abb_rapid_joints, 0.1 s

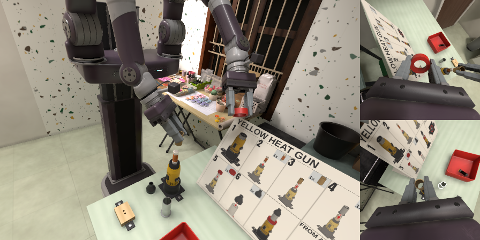R joints -10 12 57 94 144 29 14, 486 -52 1041, 56 38 -73, 56 -83 0, 22. L joints 1 -1 73 64 81 25 74, 564 108 1123, 59 -40 -70, -56 -83 0, 45. Torso joints 854. Base. Camera 817 -342 1363, -65 55 -52, 60 80 10
T_ROB_R: MoveAbsJ [-9.8,12.3,57.1,94.5,144.4,28.8,13.9], vmax, fine, tool0;
T_ROB_R: g_MoveTo 22.4;
T_ROB_L: MoveAbsJ [1.2,-1.2,73.3,64.1,81.2,24.6,73.5], vmax, fine, tool0;
T_ROB_L: g_MoveTo 44.8;
Set_torso [853.9];
Set_base [0.0,0.0,0.0];

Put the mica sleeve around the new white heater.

T_ROB_R: MoveAbsJ [-9.0,12.6,58.7,93.2,147.5,29.2,11.6], vmax, fine, tool0;
T_ROB_R: g_MoveTo 18.3;
T_ROB_L: MoveAbsJ [1.2,-1.4,73.4,64.2,81.3,24.6,73.5], vmax, fine, tool0;
T_ROB_L: g_MoveTo 35.0;
